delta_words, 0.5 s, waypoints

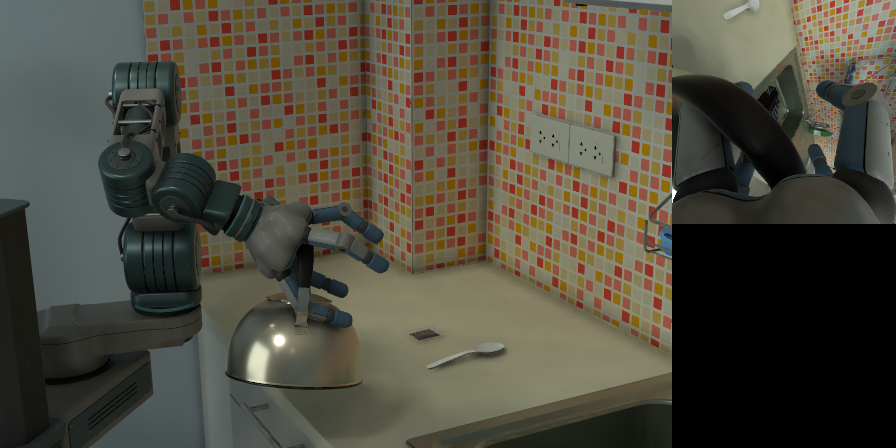R 15 460 1305, 85 52 8, 39 -53 -76, 113, tips 0 -66 158, 68 0 158, 0 67 158, -63 0 159. Camera 1589, -1 28 96, 100 3 0

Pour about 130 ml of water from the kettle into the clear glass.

R left 3 up 10 away 18 tipnear 6 tipleft 1 open 23t500477493i500500500m500500500r464500487
